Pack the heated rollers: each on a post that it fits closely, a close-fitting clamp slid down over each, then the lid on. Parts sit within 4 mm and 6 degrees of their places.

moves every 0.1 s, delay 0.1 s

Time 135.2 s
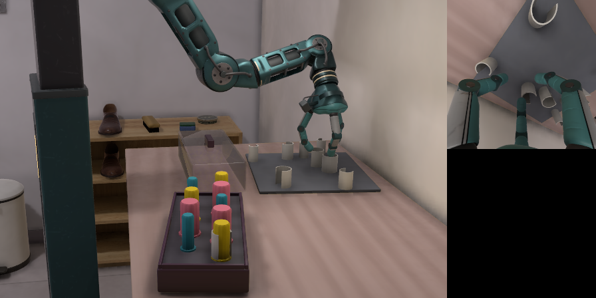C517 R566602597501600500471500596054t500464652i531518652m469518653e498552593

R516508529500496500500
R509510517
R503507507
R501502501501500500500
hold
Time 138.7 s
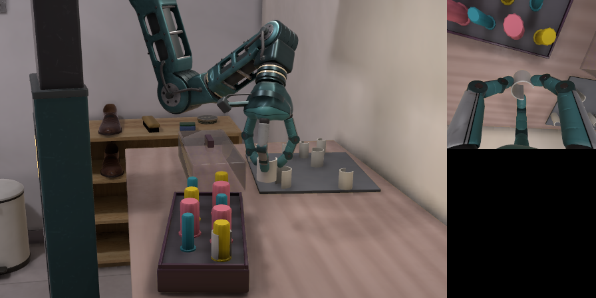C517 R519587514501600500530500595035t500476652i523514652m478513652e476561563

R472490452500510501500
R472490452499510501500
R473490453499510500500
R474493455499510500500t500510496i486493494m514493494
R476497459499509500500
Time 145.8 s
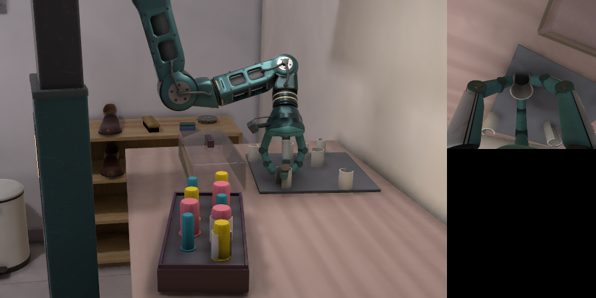C517 R536611577500600500500500600038t500474652i523513652m476514652e472564582

R500474500500490500500t500510496i487492494m513493495
R500465500500486500500t500510496
R498461497500483500500
R495461492500483500500
R488467479500488500500
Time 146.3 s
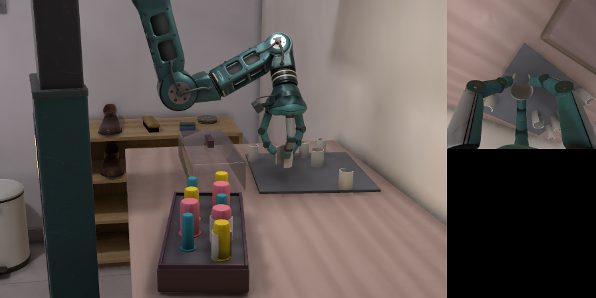C517 R536595576501600500476500597035t500474652i522513652m477513652e472564581

R480476467
R475485459500502501500
R473491455500508501500
R473496455500513500500
R474498456499517500500
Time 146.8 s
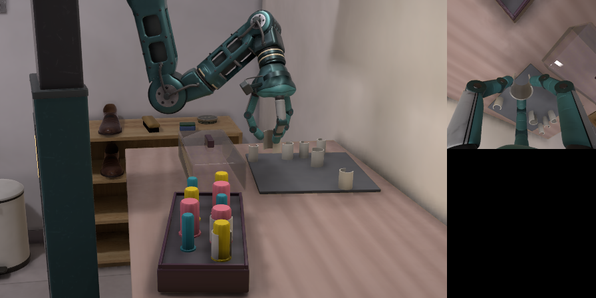C517 R524584556501600501477500597035t500474652i522513652m477513652e465565577

R475499457499518501500
R475499459499518501500
R476499459499518500500
R476499458499518500500
R474498456499517500500
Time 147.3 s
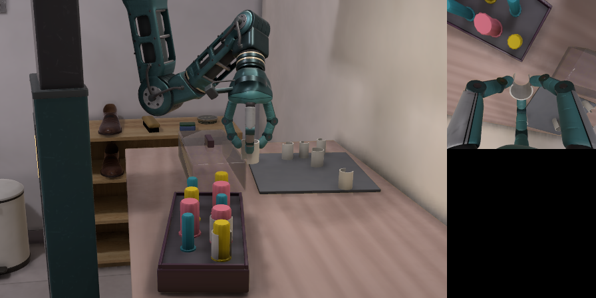C517 R511584533501600500509500600035t500474652i522513652m477513652e464565573

R473498454500516501500
R473499453500513501500
R473499453499510501500
R474498454499508500500
R473498454499508500500
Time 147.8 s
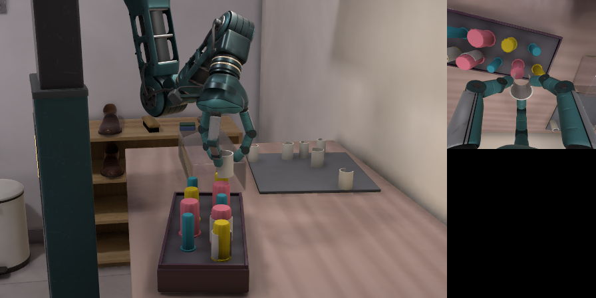C517 R496583508500600501533499594035t500474652i522513652m477513652e467563563

R475499457499507500500
R478500461499506500500
R484503472
R490507483
R496506493
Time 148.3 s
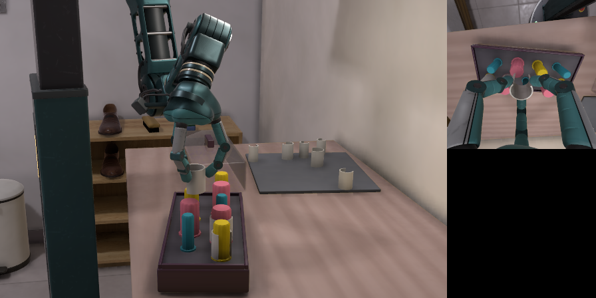C517 R485583488501600500542499591035t500474652i522513652m477513652e466561554

hold
hold
hold
R500500500
R500501500500501501500
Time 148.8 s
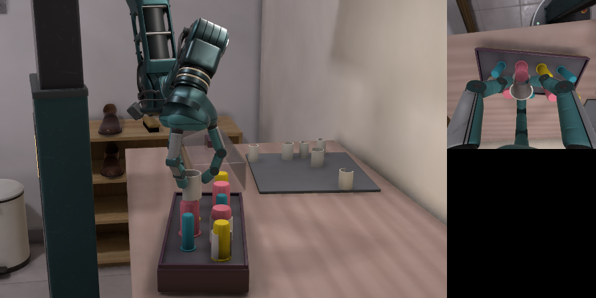C517 R485584487501600500542500591035t500474652i522513652m477513652e466561554

R499504500500501502500
R500509501
R500513501
R500518500i488492495m511492495
R500523500i489492495m511492495
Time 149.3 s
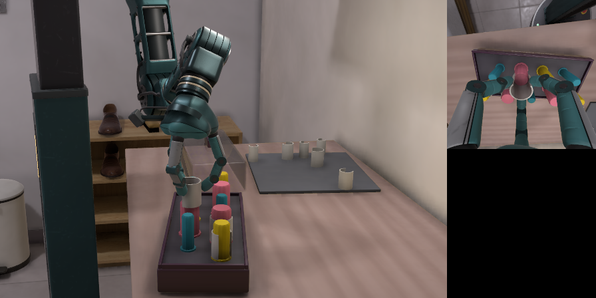C517 R485590487499600500543501590035t500475652i522513652m477513652e466562556

R499526500i489492495m511492495
R500526500i489492495m511492495
R500522500i489492495m511492496
R500516501i489492495m511492496
R500510501i489492495m511492496
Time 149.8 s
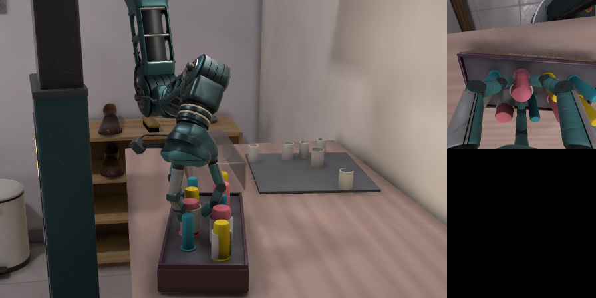C517 R485602487499600500543501590035t500475652i522513652m477513652e464563559

R500504500i489492495m511492495
Ri488492495m511492495
Ri489492495m511492495
Ri489492495m511492495
R500502500t500505499i494496498m505496498
R500501500t500499500i499500500m500500501
Ri501500500m499500500
Rt500498500i501501500m499501500
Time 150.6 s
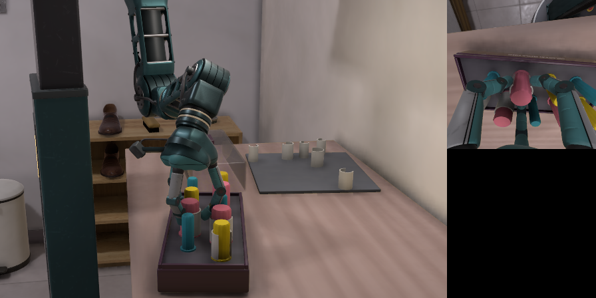C517 R485602487499600499543501590037t500473652i523513652m476514652e463563560

R500495500t500498500i502501500m498501500
R500485500t500498500i502501500m498501500
R502473503t500497500i503502500m497502500
R504463509t500497500i504502500
R509466522500496500500t500497500
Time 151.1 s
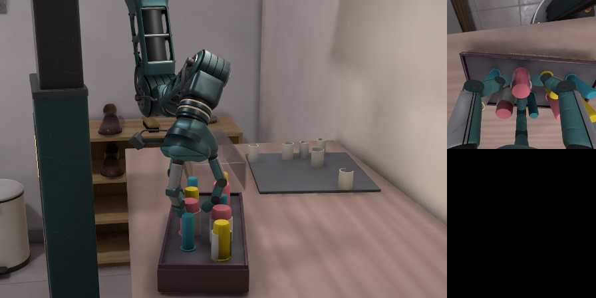C517 R485594488499600499543501590044t500470652i526515652m473515652e465562558

R516479537500490500500m499501500
R521492547501487500500
R522500550501485500500t500499500
R521504551501485500500
R521507550501485500500
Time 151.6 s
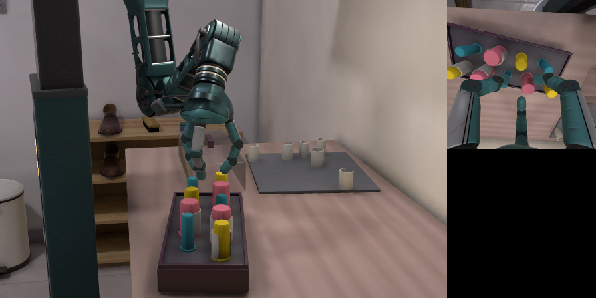C517 R494587510499600499523501597049t500467652i528516652m472516652e461565571

R521508549501485500500i501500500
R522508549501485500500
R522507550501484499500
R522507551501484499500
R521508550501485500500
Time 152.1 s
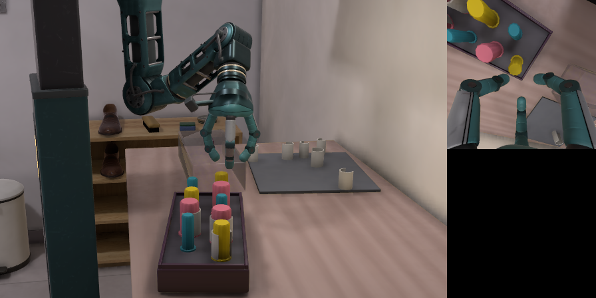C517 R505590537499600499495501600049t500467652i529517652m472516652e452566579

R522508550501485500500
R522508550501485499500
R522508551501485499500
R522507550501485500500
R523507550501484500500
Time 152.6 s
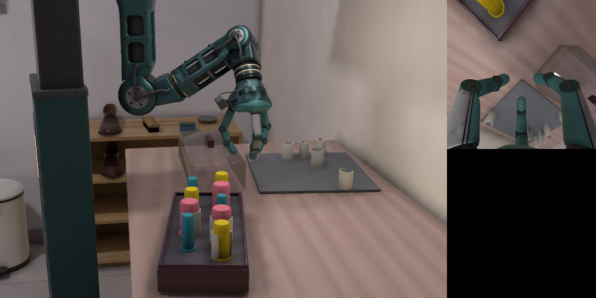C517 R516594564499600498468502595049t500467652i529517652m472516652e452566578

R523508550501484500500
R523508551502485500500
R522507551502485499500
R522507550501485499500
R522507550501485500500
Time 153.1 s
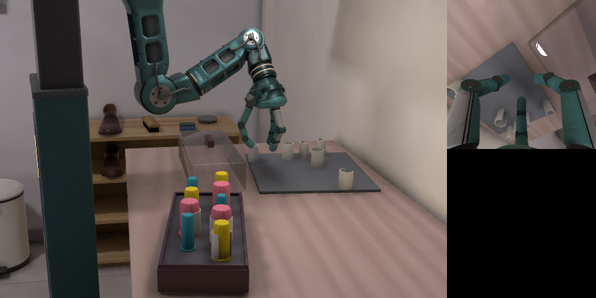C517 R527598591500600499442501581049t500467652i529517652m472516652e463565582

R522507550501485500500
R522507550501485500500
R522507550501485500500
R521506548501485499500
R519507545501486499500
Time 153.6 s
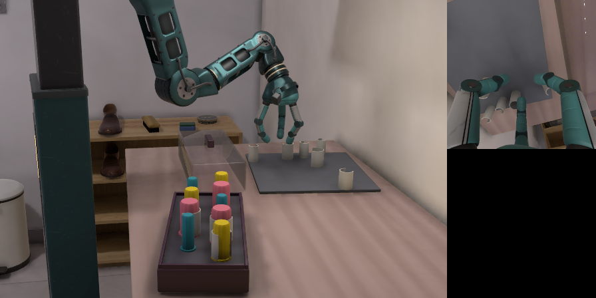C517 R539602619500600499422500562049t500467652i529517652m472516652e475561594

R515508536501489500500
R510510524
R506508512
R502504503
hold
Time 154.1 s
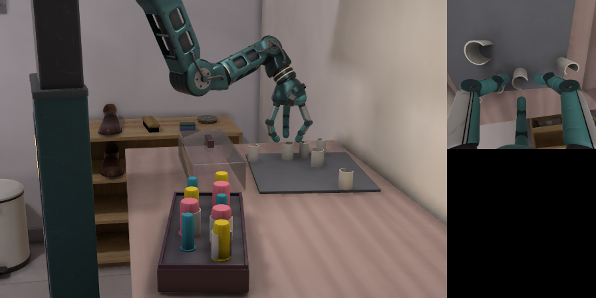C517 R544606633500600499414500552049t500467652i529517652m472516652e480559600

hold
hold
R501506500500499500500t500504500i496498500m503498500
R501513500
R500515500m503498500
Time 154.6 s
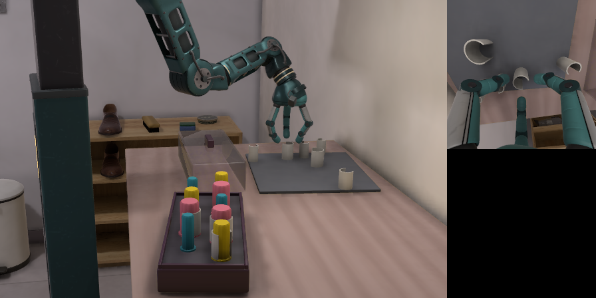C517 R544608633500600500414500551046t500469652i527516652m473516652e479559600

R500512500t500504500i496498500m503498500
R500506500t500504500i496498500m503498500
Ri496498500m503498500
R500500500t500504500i496498500m503498500
Rt500504500i496498500m503498500
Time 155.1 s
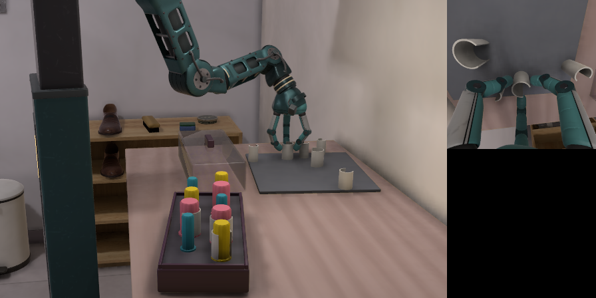C517 R545612633500600500414500551035t500474652i522513652m477513652e479559599

Ri496498500m503498500
R500499500t500499500i501500500m503498500
R500493499t500502499i496498498m503498499
R498486496t500507497i491495495m508496496
R493479485500503500500t500508497i490494495m508495496
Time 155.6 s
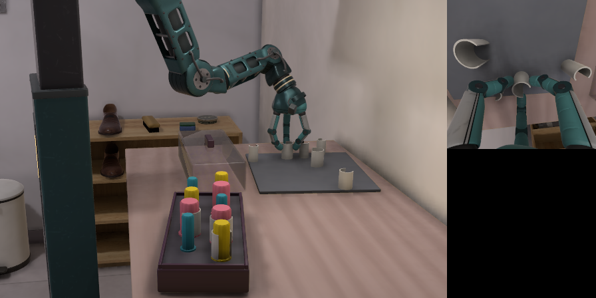C517 R544610633500600500414500551031t500476652i520512652m480512652e479559599

R487476473500506500500i491494496
R482479462500511500500t500507497m508495496
R478484455500516500500t500509497i489493496m510494496
R477488451500518500500i488493495m511493495
R477490451500518500500t500510496i487492494
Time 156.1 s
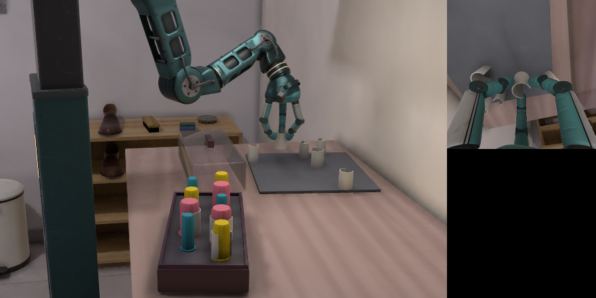C517 R536599614501600501425500567029t500477652i519511652m480511652e470563589

R477491451499518501500m512493494
R477491452499518501500
R477490452499517501500
R477490451499515500500
R477491451499514500500
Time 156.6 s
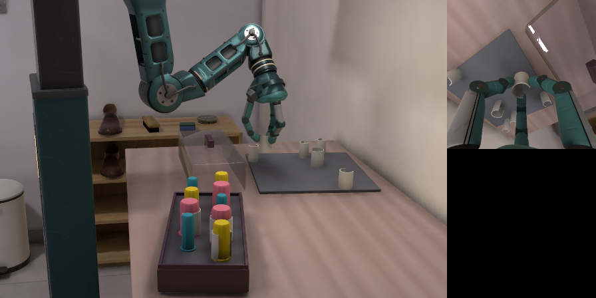C517 R524594588501600501451500587028t500478652i519511652m480511652e459565580

R476491451499514501500
R477491452499514501500
R477491452499515500500
R478491452499517500500
R478491451499518501500
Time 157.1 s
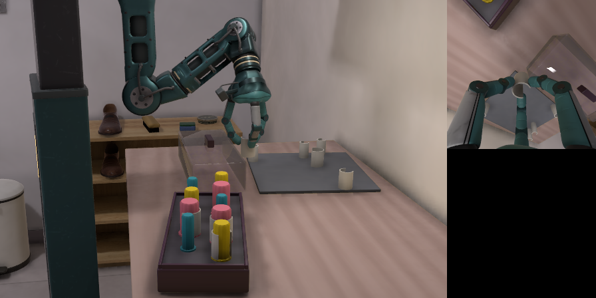C517 R511589561501600501476499597028t500478652i519511652m480511652e450565578

R478490452499519501500
R479490453499519500500
R479491452499518500500
R478491451499518501500
R478491451499518501500
